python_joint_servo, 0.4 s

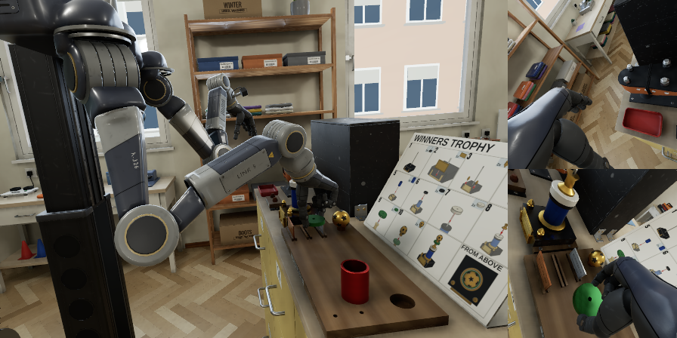R joints 50 28 -64 101 37 -76 -17, 483 -135 95, 0 0 -100, 78 62 0, 30, tips 15 16 124, 15 78 125, 6 43 68, -9 40 60, -21 40 54. L joints 8 39 34 123 -24 -116 -17, 374 429 261, 0 0 -100, -72 -69 0, 96, tips 15 12 123, 21 -106 124, 4 -106 125, -13 -107 122, -28 -104 102. Torso joints 710. Base. Camera 287 -770 361, 9 98 -20, 99 -11 -7
right.servo_j([0.879, 0.486, -1.115, 1.762, 0.650, -1.329, -0.291])
right.gripper.move(0.030)
right.move_thumb(0.015, 0.016, 0.124)
right.move_index(0.015, 0.078, 0.125)
right.move_middle(0.006, 0.043, 0.068)
right.move_ring(-0.009, 0.040, 0.060)
right.move_little(-0.021, 0.040, 0.054)
left.servo_j([0.138, 0.688, 0.586, 2.143, -0.417, -2.017, -0.292])
left.gripper.move(0.096)
left.move_thumb(0.015, 0.012, 0.123)
left.move_index(0.021, -0.106, 0.124)
left.move_middle(0.004, -0.106, 0.125)
left.move_ring(-0.013, -0.107, 0.122)
left.move_little(-0.028, -0.104, 0.102)
torso.move(0.710)
base.move(0.000, 0.000, 0.000)

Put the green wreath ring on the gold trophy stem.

right.servo_j([0.582, 0.734, -1.030, 1.728, 0.826, -1.407, -0.185])
right.gripper.move(0.015)
right.move_thumb(0.016, 0.029, 0.122)
right.move_index(0.016, 0.064, 0.123)
right.move_middle(0.006, 0.043, 0.065)
right.move_ring(-0.009, 0.041, 0.058)
right.move_little(-0.021, 0.041, 0.052)
